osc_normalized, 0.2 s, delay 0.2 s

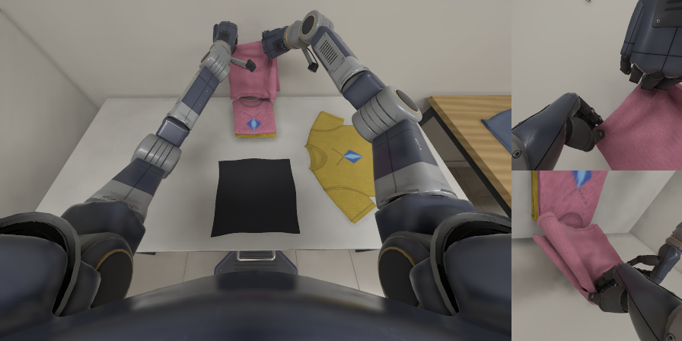R 842 -71 1086, 98 1 -21, -11 86 -49, 0, tips 20 46 124, 20 63 126, 5 55 127, -12 50 122, -28 52 109. L 837 83 1086, 79 0 -62, -61 17 -77, 0, tips 14 -35 124, 22 -50 126, 2 -50 126, -13 -47 122, -28 -49 109. Base. Head 0 60. Camera 102 0 1409, 50 0 -87, 0 -100 0

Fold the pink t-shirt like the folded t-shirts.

[0.000, 0.000, 0.000, 0.000, 0.000, 0.000, 1.00, 0.000, 0.000, 0.000, 0.000, 0.000, 0.000, 0.000, 0.000, 0.000, 0.000, 0.000, 0.000, 0.000, 0.000, 0.000, 0.000, 0.000, 0.000, 0.000, 0.000, 0.000, 1.00, 0.000, 0.000, 0.000, 0.000, 0.000, 0.000, 0.000, 0.000, 0.000, 0.000, 0.000, 0.000, 0.000, 0.000, 0.000, 0.000, 0.000, 0.000, 0.000, 0.000]
